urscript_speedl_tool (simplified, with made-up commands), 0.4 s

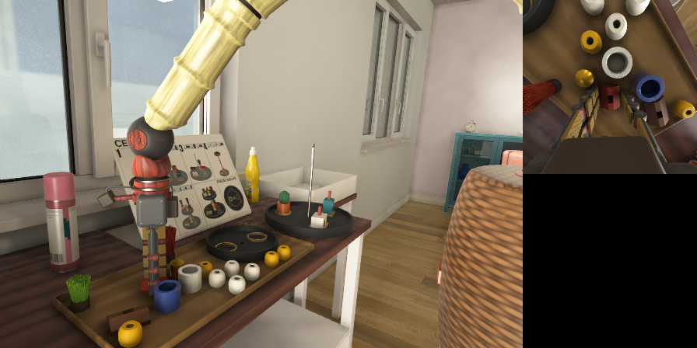R -199 331 584, 0 100 0, 28 0 -96, 47. Base. Camera 361, 1 19 98, 100 -4 0

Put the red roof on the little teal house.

speedl(in_tool([0.001, 0.001, 0.002, 0.00, 0.00, 0.00]), a=5)
rq_move(188)
set_base([0.000, 0.000, 0.000])
